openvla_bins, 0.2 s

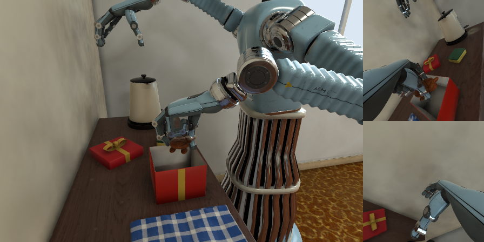R -198 -257 685, 0 93 36, -100 0 0, 108, tips 16 23 126, 25 155 127, 7 155 127, -11 156 122, -28 156 103. L -3 49 524, 0 93 36, 90 16 -41, 48, tips 16 -56 128, 26 -121 127, 7 -120 127, -10 -65 58, -22 -63 51. Camera 1112, 0 -93 -36

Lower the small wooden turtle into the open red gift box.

128 128 128 128 128 128 255 128 128 128 128 128 128 128 128 128 128 128 128 128 128 128 128 146 136 128 128 128 78 128 128 128 128 128 128 128 128 128 128 128 128 128 128 128
